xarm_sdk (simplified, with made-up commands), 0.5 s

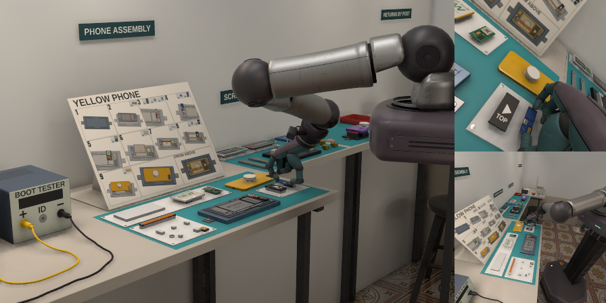R 408 -310 10, 0 0 -100, 90 -44 0, 25, tips 16 19 107, 16 75 107, 7 44 64, -10 42 57, -22 41 52. Camera 58 1382 525, 28 -93 -24, -96 -29 0
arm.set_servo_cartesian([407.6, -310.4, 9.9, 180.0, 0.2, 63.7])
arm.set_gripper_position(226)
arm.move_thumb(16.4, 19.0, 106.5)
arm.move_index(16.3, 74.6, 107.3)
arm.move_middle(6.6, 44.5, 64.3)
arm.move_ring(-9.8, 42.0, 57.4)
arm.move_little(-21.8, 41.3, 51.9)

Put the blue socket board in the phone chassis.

arm.set_servo_cartesian([418.1, -283.6, 30.0, 180.0, 0.2, 63.7])
arm.set_gripper_position(90)
arm.move_thumb(16.4, 22.8, 105.6)
arm.move_index(16.7, 70.5, 106.3)
arm.move_middle(6.6, 44.5, 64.2)
arm.move_ring(-9.9, 41.4, 58.1)
arm.move_little(-21.2, 40.5, 52.6)
